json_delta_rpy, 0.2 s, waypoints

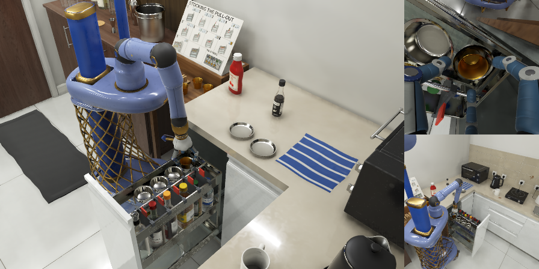R 377 -77 285, 3 9 -100, 34 93 10, 73, tips 0 -44 147, 39 23 147, -39 22 147. Base. Camera 980 -1163 1480, -33 69 -65, 90 43 1

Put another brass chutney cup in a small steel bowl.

{"arm": {"position": {"x": -5.6, "y": -18.2, "z": 32.8}, "rotation": {"roll": 0.0, "pitch": 0.0, "yaw": -0.5}, "thumb": {"thumb_x": 0.0, "thumb_y": 0.3, "thumb_z": 0.0}, "index": {"index_x": 0.4, "index_y": 0.2, "index_z": 0.0}}, "base": {"forward": 0.1, "left": 0.2, "turn_left": 0.0}}
